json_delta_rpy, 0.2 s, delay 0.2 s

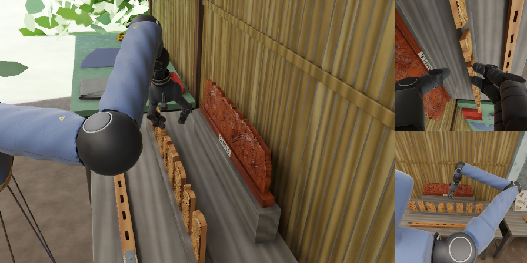R 706 -183 326, 25 27 -93, -91 38 -14, 43, tips 0 -34 176, 15 32 178, -15 32 178. Base. Camera 384 -1250 898, 32 82 -48, 94 -35 4

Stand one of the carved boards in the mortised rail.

{"arm": {"position": {"x": 7.3, "y": 34.9, "z": -23.1}, "rotation": {"roll": -4.5, "pitch": 3.5, "yaw": 4.1}, "grip": 0.29}}
